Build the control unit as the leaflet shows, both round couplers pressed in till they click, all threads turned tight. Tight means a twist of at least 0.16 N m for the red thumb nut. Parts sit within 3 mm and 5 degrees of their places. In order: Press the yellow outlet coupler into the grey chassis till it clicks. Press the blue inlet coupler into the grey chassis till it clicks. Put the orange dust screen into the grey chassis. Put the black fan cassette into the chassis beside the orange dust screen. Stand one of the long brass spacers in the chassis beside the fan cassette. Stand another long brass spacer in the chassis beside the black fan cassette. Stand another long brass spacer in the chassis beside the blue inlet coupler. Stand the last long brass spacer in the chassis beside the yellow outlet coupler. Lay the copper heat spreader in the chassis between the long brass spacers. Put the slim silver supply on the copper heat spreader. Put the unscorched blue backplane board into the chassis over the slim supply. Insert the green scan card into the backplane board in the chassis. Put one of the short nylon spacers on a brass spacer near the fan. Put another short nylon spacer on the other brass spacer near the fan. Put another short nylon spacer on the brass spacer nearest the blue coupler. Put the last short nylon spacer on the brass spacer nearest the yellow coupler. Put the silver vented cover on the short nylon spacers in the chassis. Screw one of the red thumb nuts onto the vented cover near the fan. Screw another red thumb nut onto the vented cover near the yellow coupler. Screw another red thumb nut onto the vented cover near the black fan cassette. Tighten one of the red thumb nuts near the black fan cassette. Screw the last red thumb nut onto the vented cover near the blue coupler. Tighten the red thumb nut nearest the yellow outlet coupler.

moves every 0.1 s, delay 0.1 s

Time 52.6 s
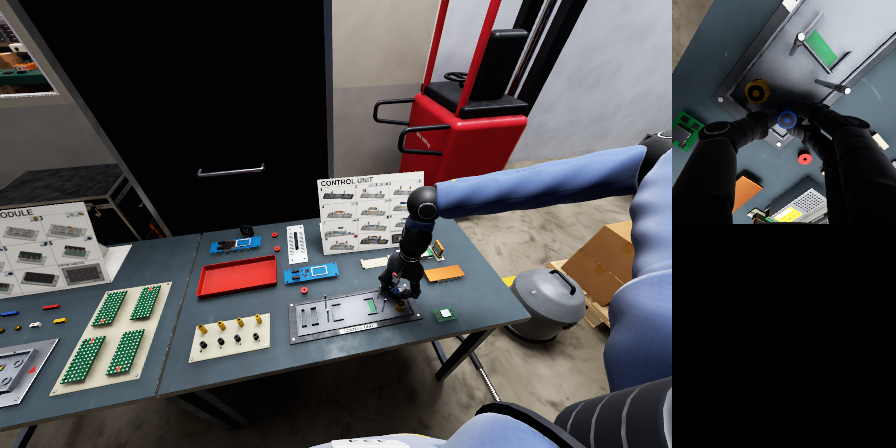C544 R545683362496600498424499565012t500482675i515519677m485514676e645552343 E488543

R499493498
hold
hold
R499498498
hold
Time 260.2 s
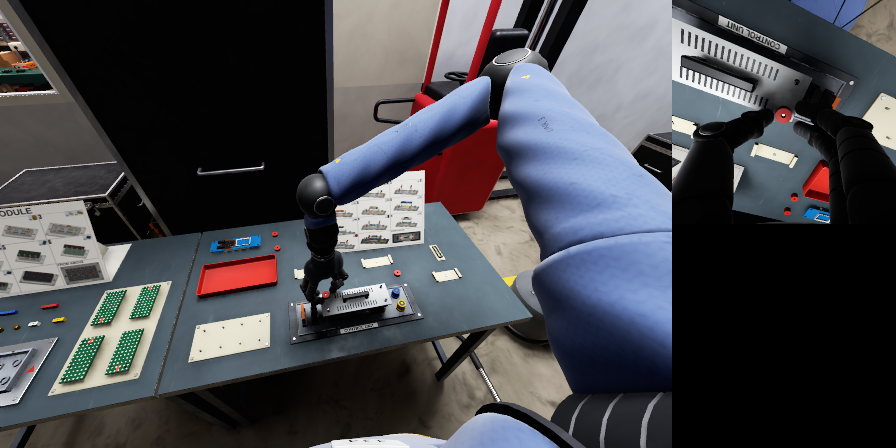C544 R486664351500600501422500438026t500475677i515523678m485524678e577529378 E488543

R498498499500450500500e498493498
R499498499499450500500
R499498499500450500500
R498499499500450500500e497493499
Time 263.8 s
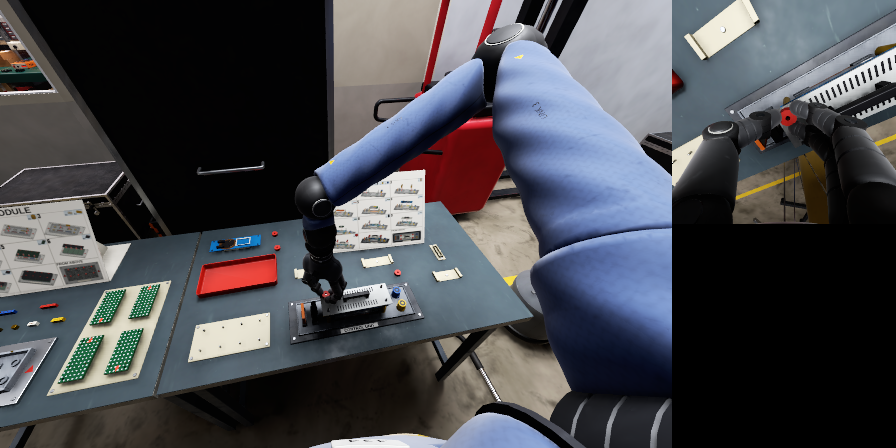C544 R485666352500600501588500453009t500485676i515516677m485517677e572522377 E488543

R500498496500551500500e509509501
R500498495500550500500e508509501
R500498495500550500500e506510500
R500498495500550500500e507510500
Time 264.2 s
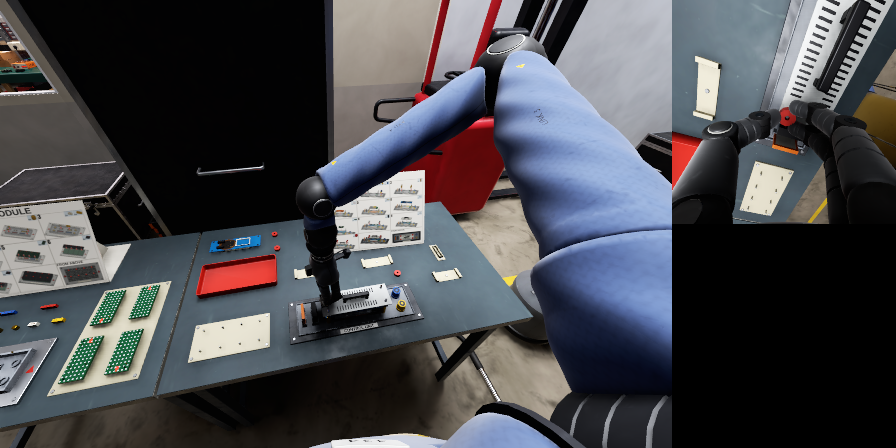C544 R485666352500600500534500406009t500484676i515516677m485516677e574525377 E488543

R499498495500550500500e507510500
R499498495500550500500e508510501
R499498495500551500500e506510500
R498498495500551500500t500521490m500489496e508510501
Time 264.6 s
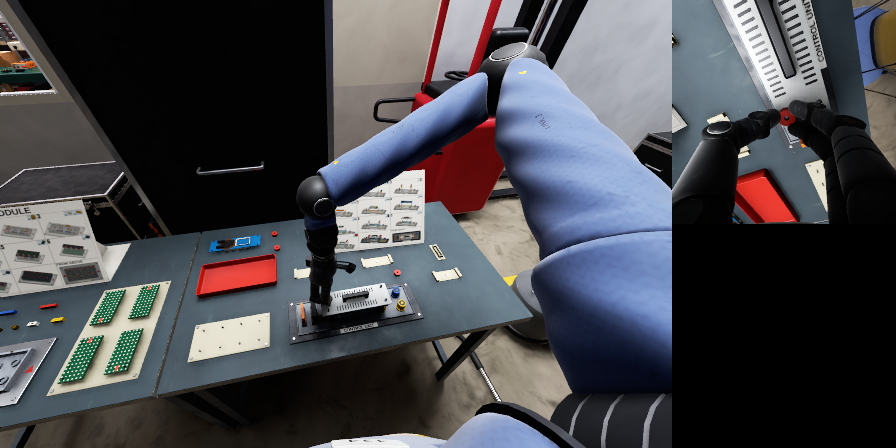C544 R486666352500600501454501411009t500484676i515515677m485516677e577530378 E488543

R498498495500550500500e506510500
R498498495500549501500e505509499
R498498495500548501500e507509499
R497498495500549501500e507509500
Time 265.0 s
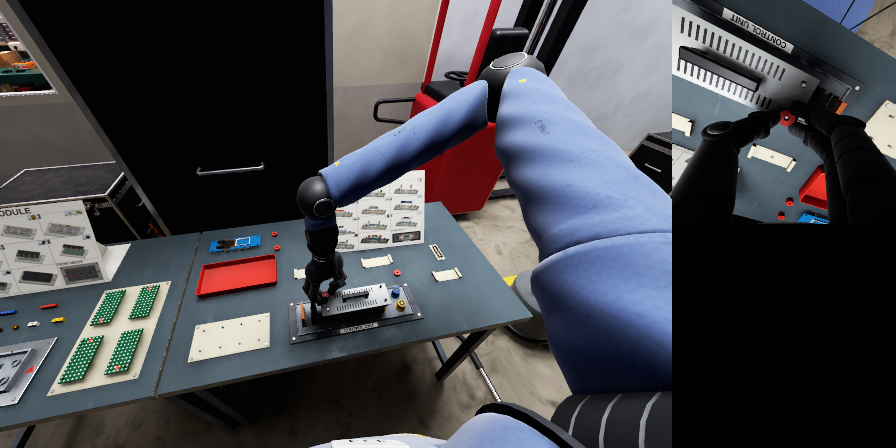C544 R486666351501600501411501455009t500484676i515514677m485516677e578531378 E488543

R497498495500549500500i500488495e504509500
R497498495500548500500e504509500
R496498496500548500500e504510500
R496498496501548501500e505509500
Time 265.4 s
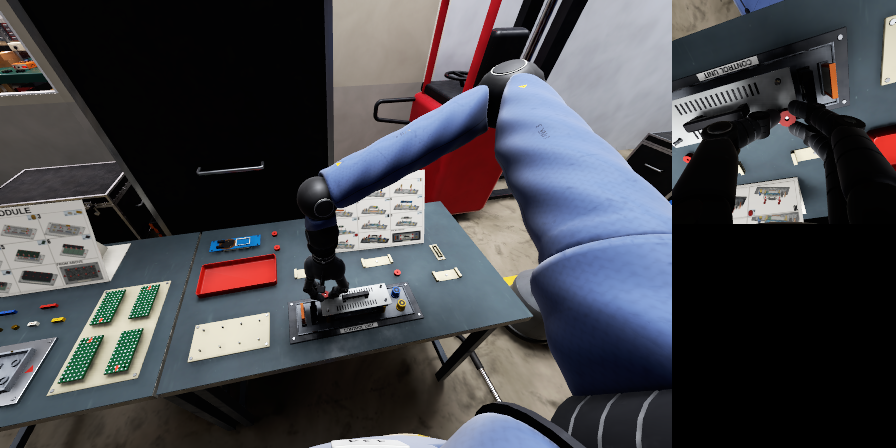C544 R486666351501600500403501524010t500484676i515514676m485518677e579535378 E488543

R496498496501548501500e506507500
R496498497500546501500t500522490i500490496m500485494
R497498499500533500500i500493497m500482493
R499499500500515500500i500498499m500480492
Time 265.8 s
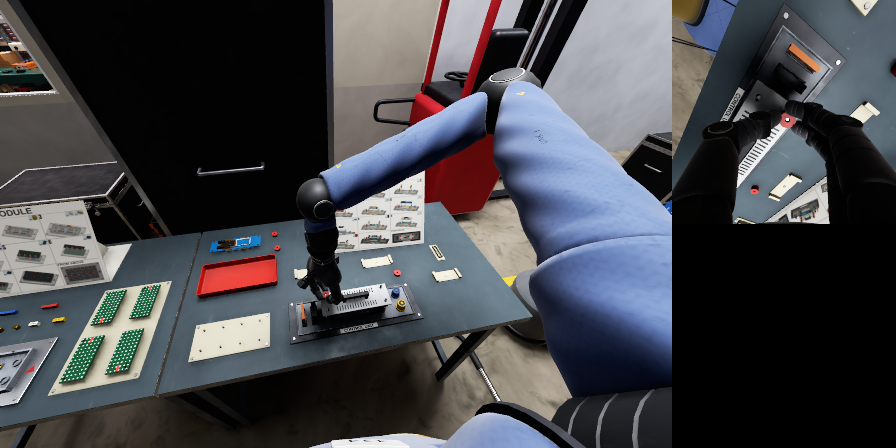C544 R486666350500600501440500580007t500486676i515509675m485521678e580538379 E488543

hold
Ri500503502m500479492
R499499499
hold
hold
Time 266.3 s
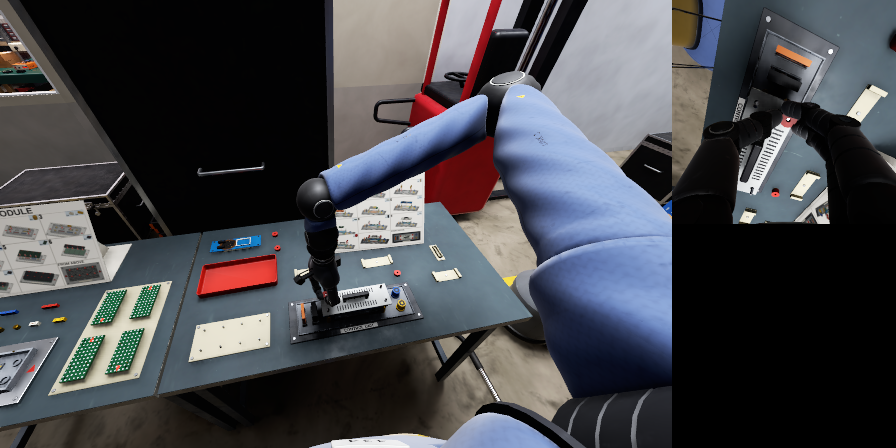C544 R486666350500600500451500587005t500487675i515506673m485521678e580539379 E488543

Ri500503502m500478491
hold
Rt500510496i500502501m500488496
Rt500499500i500500499m500499500
Rt500499500i500502500m500501500
Rt500498500i500504501m500502500
Rt500497499i500505501m500504499
Rt500494500i500511503m500504500
Rt500493501i500516505
